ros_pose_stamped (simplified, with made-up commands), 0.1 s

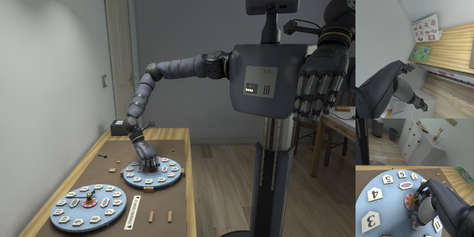R 364 -366 48, -8 1 -100, 13 99 0, 9, tips 19 30 106, 18 63 108, 7 45 62, -10 43 56, -22 42 51. L 475 268 456, 0 0 -100, -100 0 0, 96, tips 15 12 123, 21 -106 124, 4 -106 125, -12 -107 122, -28 -104 102. Base. Camera 1042 403 607, -71 -64 -30, -66 75 -2
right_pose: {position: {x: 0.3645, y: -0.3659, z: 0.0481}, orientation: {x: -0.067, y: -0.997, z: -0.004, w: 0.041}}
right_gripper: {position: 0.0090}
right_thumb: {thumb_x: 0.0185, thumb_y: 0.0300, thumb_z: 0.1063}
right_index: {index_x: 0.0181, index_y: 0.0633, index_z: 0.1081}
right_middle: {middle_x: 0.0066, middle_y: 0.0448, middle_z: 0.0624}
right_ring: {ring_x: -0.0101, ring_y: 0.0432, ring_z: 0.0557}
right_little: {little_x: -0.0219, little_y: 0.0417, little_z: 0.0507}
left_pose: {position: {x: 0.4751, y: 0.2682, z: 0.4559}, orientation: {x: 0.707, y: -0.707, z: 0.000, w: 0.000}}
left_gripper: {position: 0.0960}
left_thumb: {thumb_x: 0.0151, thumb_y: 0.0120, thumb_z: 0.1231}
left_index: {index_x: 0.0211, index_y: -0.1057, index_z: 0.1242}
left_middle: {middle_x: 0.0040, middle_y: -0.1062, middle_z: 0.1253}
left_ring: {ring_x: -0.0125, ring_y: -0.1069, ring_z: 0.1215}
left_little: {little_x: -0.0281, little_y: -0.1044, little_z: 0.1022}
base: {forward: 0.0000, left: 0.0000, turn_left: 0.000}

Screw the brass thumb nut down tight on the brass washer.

right_pose: {position: {x: 0.3644, y: -0.3654, z: 0.0480}, orientation: {x: -0.070, y: -0.997, z: -0.001, w: 0.038}}
right_gripper: {position: 0.0000}
right_thumb: {thumb_x: 0.0193, thumb_y: 0.0357, thumb_z: 0.1037}
right_index: {index_x: 0.0191, index_y: 0.0567, index_z: 0.1054}
right_middle: {middle_x: 0.0066, middle_y: 0.0449, middle_z: 0.0624}
right_ring: {ring_x: -0.0102, ring_y: 0.0437, ring_z: 0.0554}
right_little: {little_x: -0.0215, little_y: 0.0417, little_z: 0.0507}
left_pose: {position: {x: 0.4755, y: 0.2681, z: 0.4558}, orientation: {x: 0.707, y: -0.707, z: 0.000, w: 0.000}}
